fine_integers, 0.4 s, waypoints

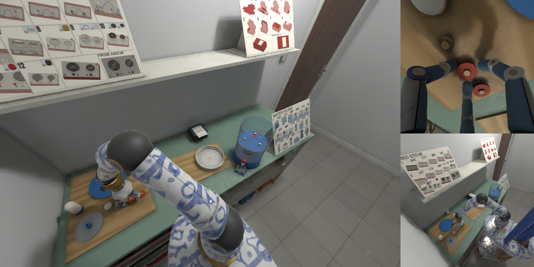R 435 291 890, 1 0 -100, 50 -87 1, 40, tips 0 -28 147, 24 14 147, -24 14 147. Base. Camera 12 110 1622, 63 -36 -69, -50 -87 0
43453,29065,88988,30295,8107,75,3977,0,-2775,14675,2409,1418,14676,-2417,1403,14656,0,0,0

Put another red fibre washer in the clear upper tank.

43452,29070,88996,30297,8109,78,1340,0,-1890,14449,1441,853,14412,-1472,887,14392,18,-54,-2
